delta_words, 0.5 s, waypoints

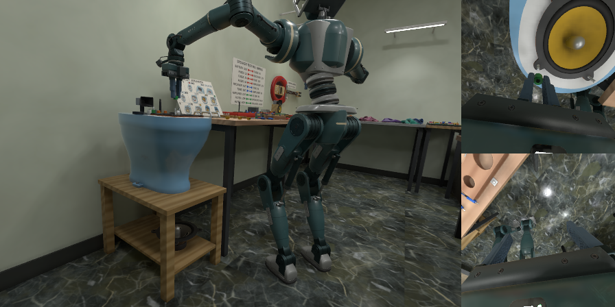R 548 -177 1618, 0 100 -1, 91 0 42, 110. L -237 -54 1017, 0 100 0, 60 0 80, 17. Base. Camera 846, 1 18 98, 100 -5 0

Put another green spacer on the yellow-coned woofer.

R right 0 tipaway 0 L down 13 away 1 tipaway 0 close 17 B500500500
